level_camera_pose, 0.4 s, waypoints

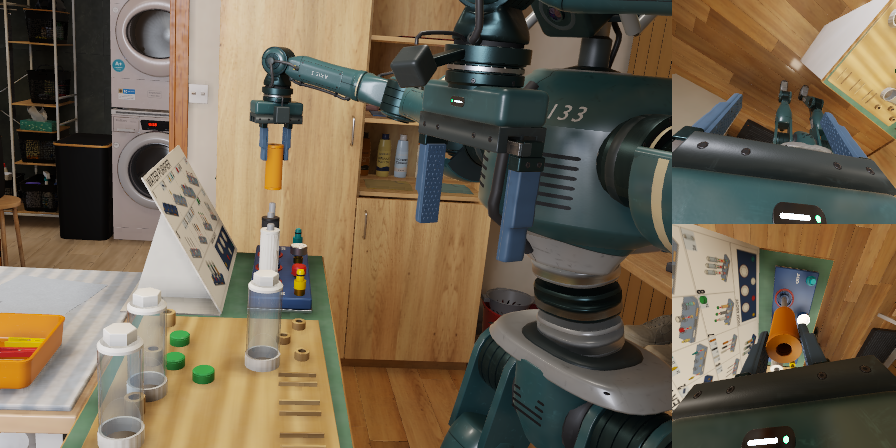R -124 241 1508, 0 100 0, 91 0 41, 40. L 123 140 558, 0 100 0, -43 0 90, 110. Base. Camera 515, 2 25 97, 100 -7 0
R469560627500600500591500541040 L531535390500600500457500590110 B500500500

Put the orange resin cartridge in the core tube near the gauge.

R469584627499600501591500541034 L531535389
